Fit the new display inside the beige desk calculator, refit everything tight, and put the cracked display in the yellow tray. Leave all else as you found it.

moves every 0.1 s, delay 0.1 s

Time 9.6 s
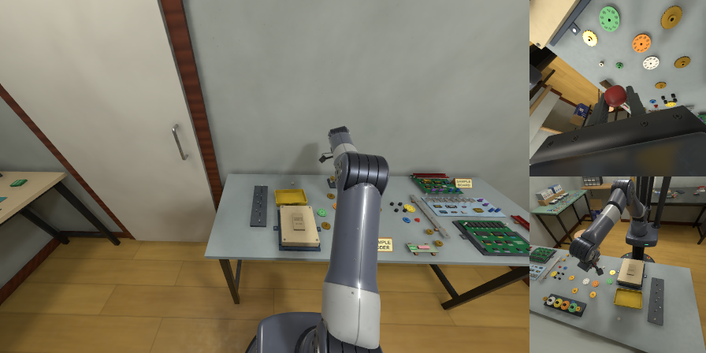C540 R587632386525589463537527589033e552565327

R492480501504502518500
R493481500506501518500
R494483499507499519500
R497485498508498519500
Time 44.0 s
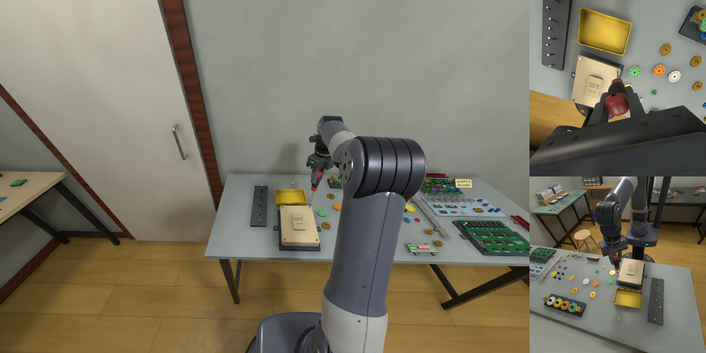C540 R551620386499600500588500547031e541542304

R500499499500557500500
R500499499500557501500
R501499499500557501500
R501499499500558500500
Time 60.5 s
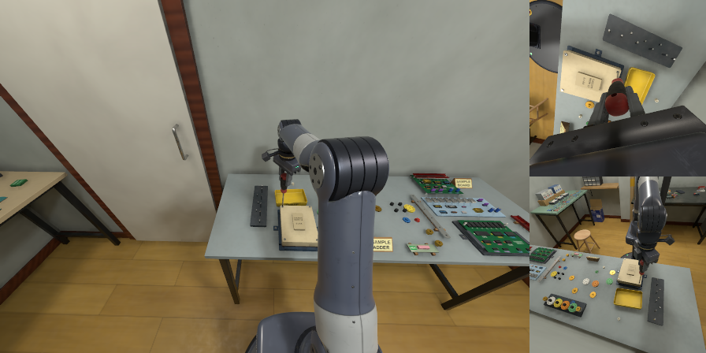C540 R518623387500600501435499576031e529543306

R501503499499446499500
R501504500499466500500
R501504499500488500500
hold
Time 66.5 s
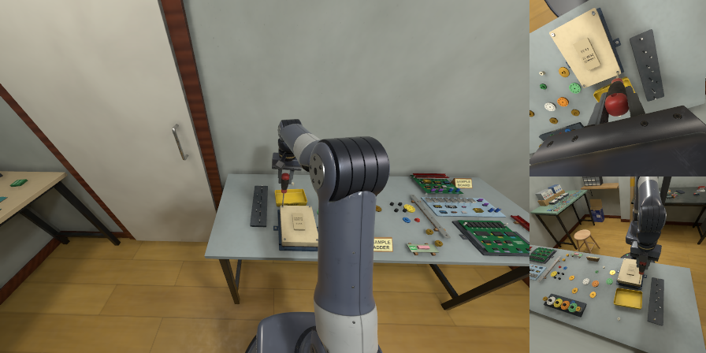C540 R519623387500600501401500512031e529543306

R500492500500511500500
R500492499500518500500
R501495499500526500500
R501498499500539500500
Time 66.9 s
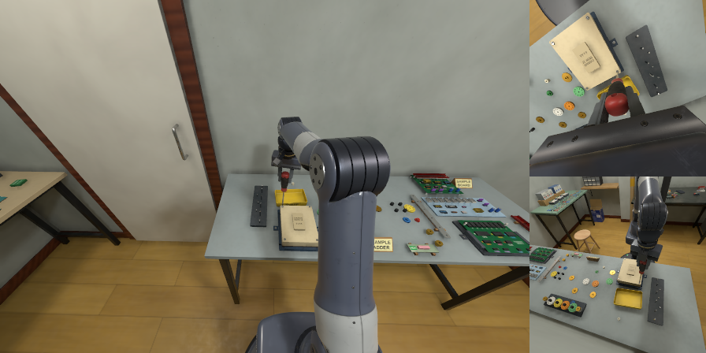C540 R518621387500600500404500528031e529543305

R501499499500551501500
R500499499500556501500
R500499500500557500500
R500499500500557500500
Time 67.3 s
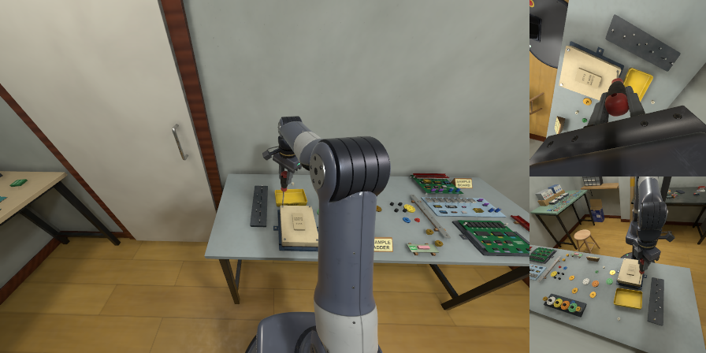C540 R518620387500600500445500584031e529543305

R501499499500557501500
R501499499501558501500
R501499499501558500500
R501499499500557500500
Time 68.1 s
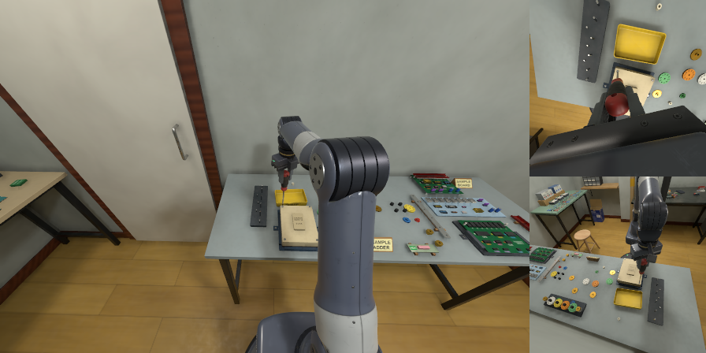C540 R519620387500600500592500539031e529543306

R501499499501557500500
R501499499500557500500
R500499499500557501500
R501499499501557501500
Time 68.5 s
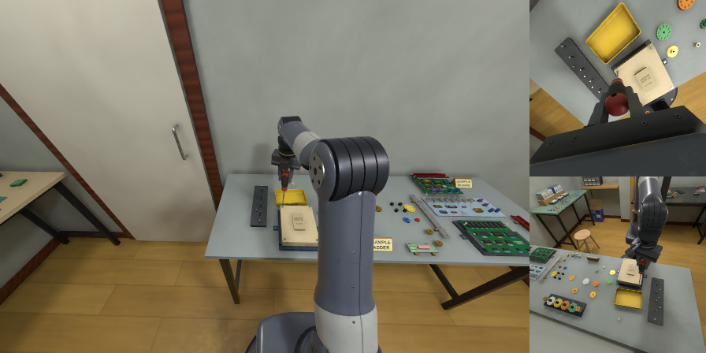C540 R519620387500600500589500455031e529543306

R501499498501558500500
R501499498500557500500
R500500499500554501500
R500501499501541501500
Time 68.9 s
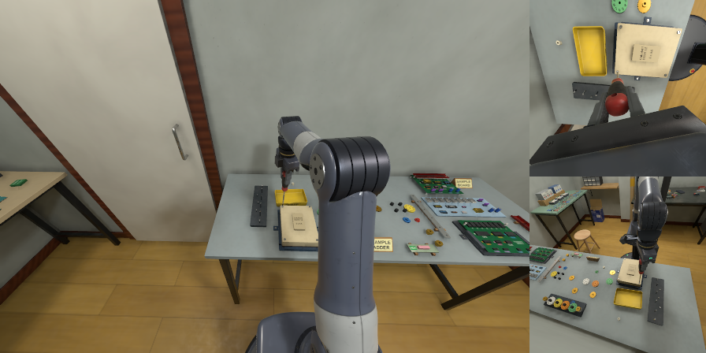C540 R519620387500600500523500403031e529543305

R501503499500526500500
R501505499500510500500
R500507499500495500500
R500504499500473500500
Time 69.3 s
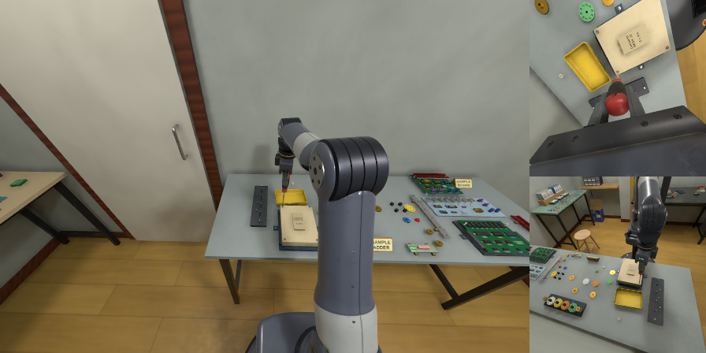C540 R519622387500600500481500402031e529543306

R501503499500453500500
R501503499500444500500
R500503500500442500500
R500503500499443499500
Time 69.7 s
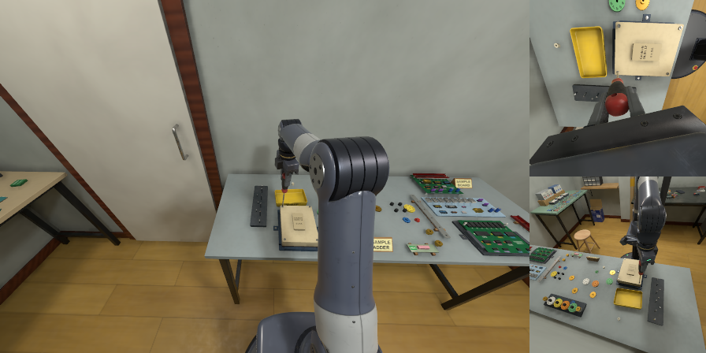C540 R519623387500600501539501408031e529543306

R500503500500442499500
R500503499500442500500
R500503500500443500500
R500503500499442500500
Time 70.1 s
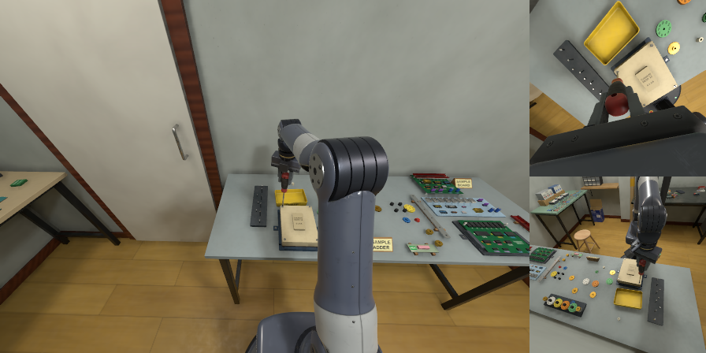C540 R519623387500600501595500470031e529543306

R500503500499442499500
R500503499500443500500
R500503499500442500500
R500503499500442500500
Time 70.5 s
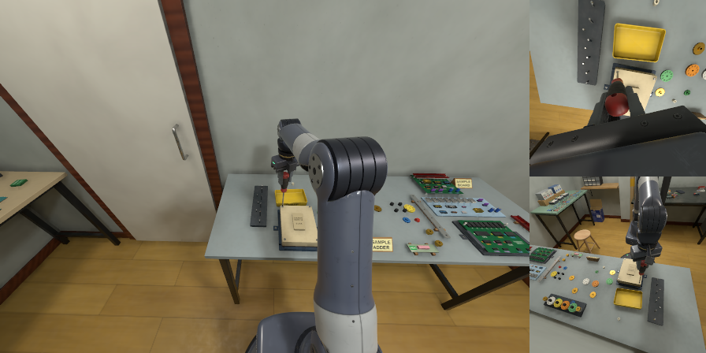C540 R519622387500600500585500552031e529543306

R500503499500442499500
R500503499500442499500
R501503499500442499500
R501503499500442500500
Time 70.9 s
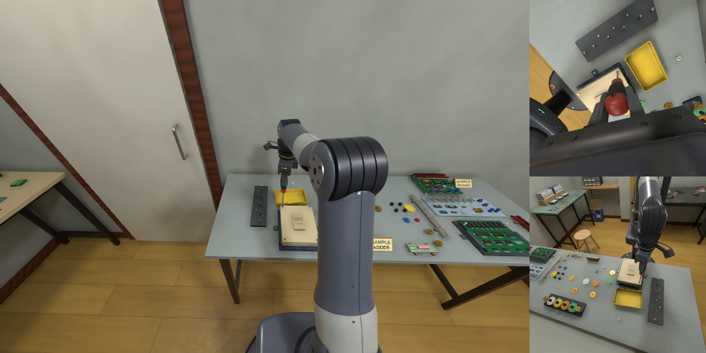C540 R518622387500600501515499599031e529543306

R501503499499442500500
R500503499500442499500
R500503499500442499500
R501503499500442499500
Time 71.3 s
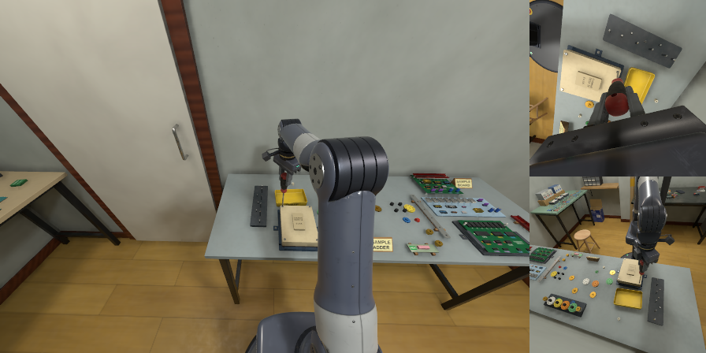C540 R518622387500600501434500575031e529543306

R501503499500446500500
R501503499500466500500
hold
hold
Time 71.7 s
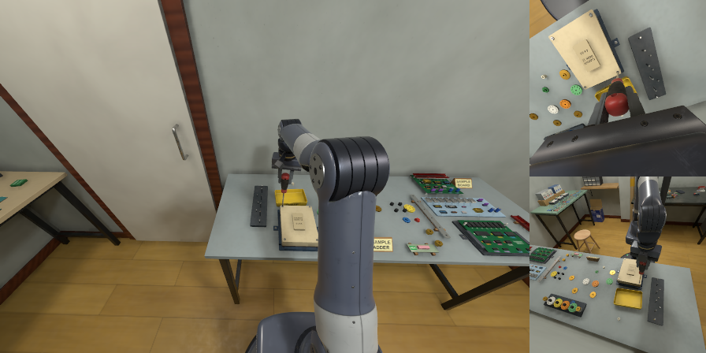C540 R519622387500600501401500514031e529543306

R500503500500499500500
hold
R501502499500500500500
R501497499500505500500
R501492500500510500500
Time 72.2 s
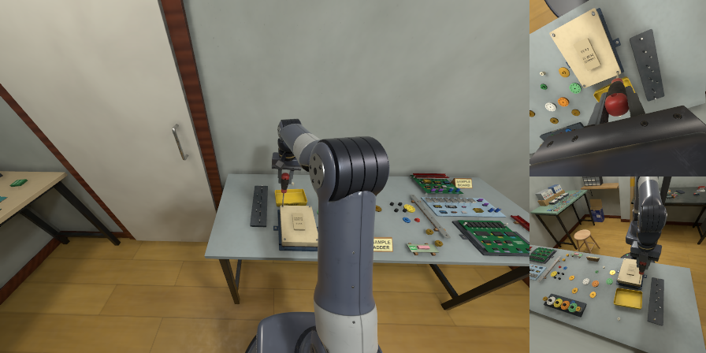C540 R519622387500600501401500514031e529543306

R500492500500518500500
R500495499500526500500
R500498499500539501500
R501499499500551501500
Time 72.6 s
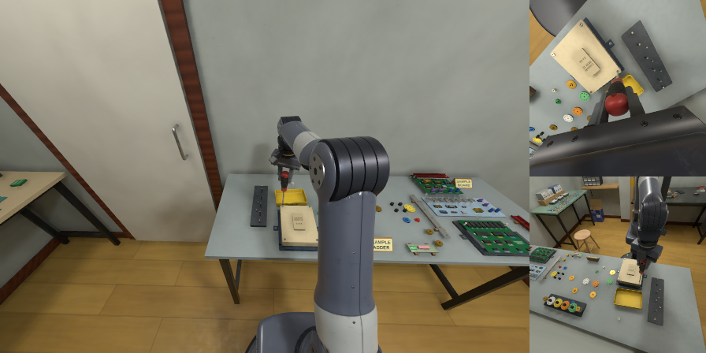C540 R518620387500600500411500546031e529543305

R501499499500556500500
R500499499500557500500
R500499500500557501500
R501499500501558501500
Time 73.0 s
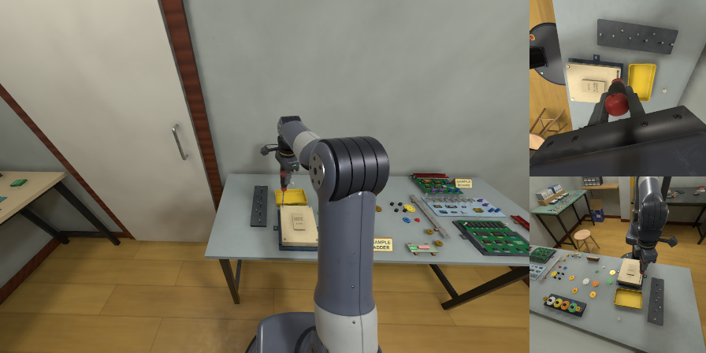C540 R518620387500600500475500597031e529543305

R501499499500557500500
R501499499500557500500
R501500499500557501500
R501499499500557501500
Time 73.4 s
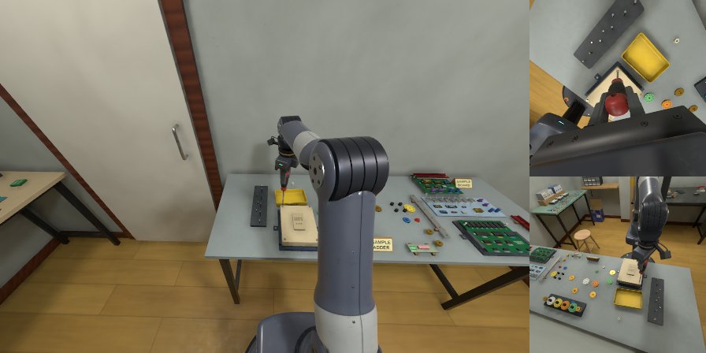C540 R519620387500600500558500581031e529543306

R501499499500557500500
R501499499501557500500
R501499499501557501500
R501499499500557501500
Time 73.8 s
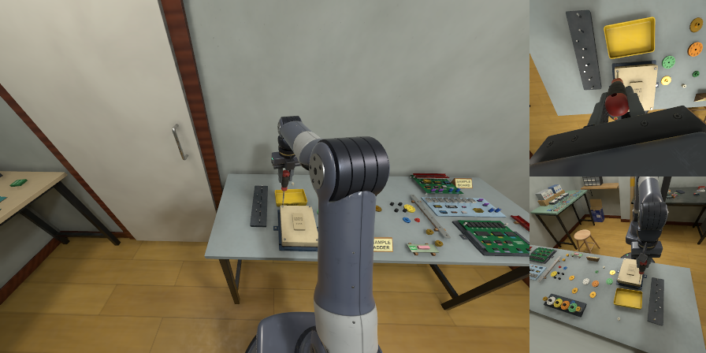C540 R519620387500600500600500508031e529543305

R501499499500557501500
R500499499500557500500
R500499499500557500500
R501499499501557501500
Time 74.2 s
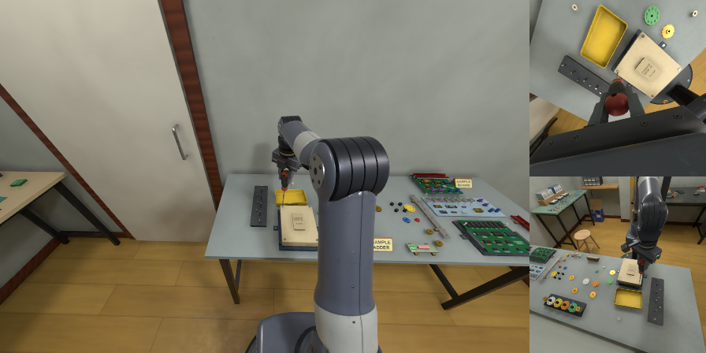C540 R519620387500600500570500429031e529543306

R501499498501558501500
R501499498500555501500
R500501499500541500500
R500503499500525500500
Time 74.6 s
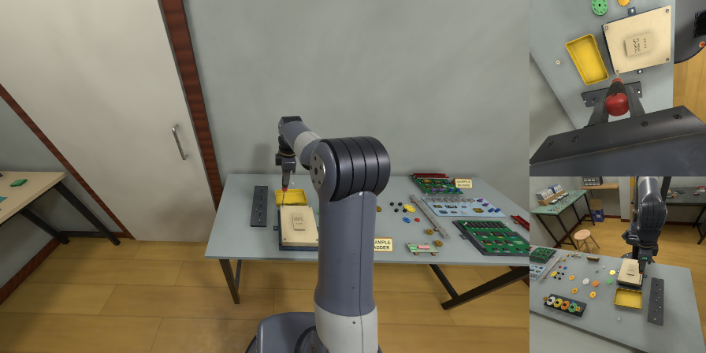C540 R519620387500600500495500400031e529543305

R500506499
R501508499500495500500
R501505499500473500500
R501503499500453500500
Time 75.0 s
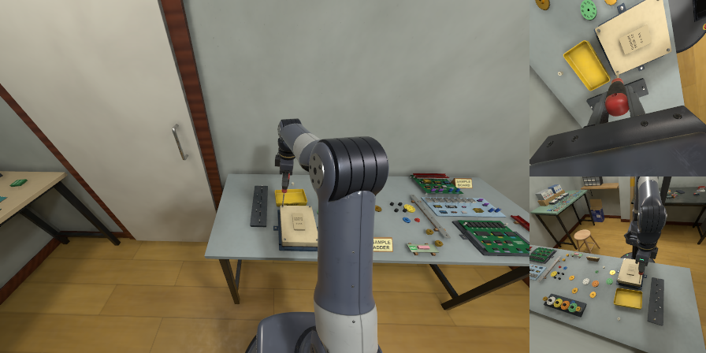C540 R519622387500600500490500401031e529543306

R501503500500444500500
R500503500500443499500
R500503500500442499500
R500503500500442499500
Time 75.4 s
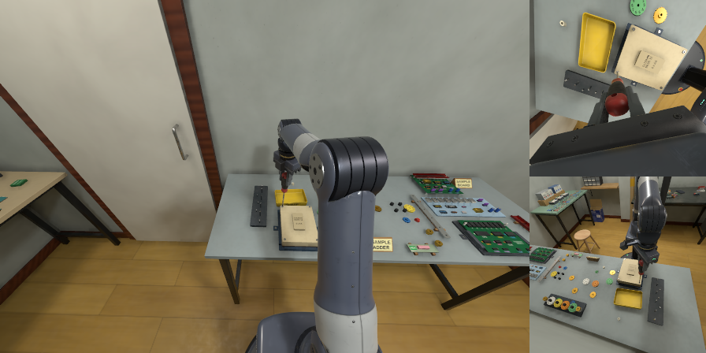C540 R519622387500600500566500425031e529543306

R501503500500443500500
R501503500500443500500
R500503499500442499500
R500503499500442499500
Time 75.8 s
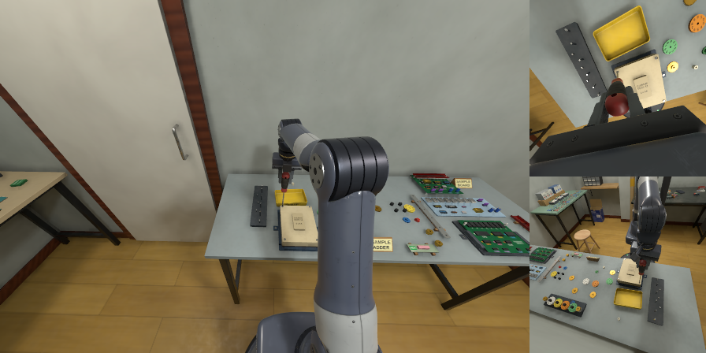C540 R519622387500600501600500502031e529543306

R500503500499443499500
R501503500499442500500
R500503499500442500500
R500503499500442499500
